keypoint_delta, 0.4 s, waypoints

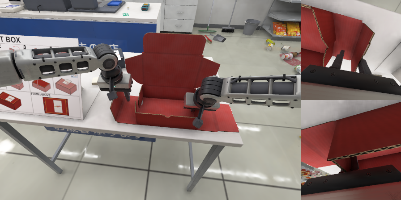R 181 450 399, 5 89 45, -99 0 11, 3. L -115 414 427, 7 98 20, -99 5 11, 40. Base. Head 8 45. Camera 1268, 0 71 71, 100 0 0

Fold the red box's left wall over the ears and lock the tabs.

R501516500497499501506499500 L496513503528498497448504505 B500500500 E499500
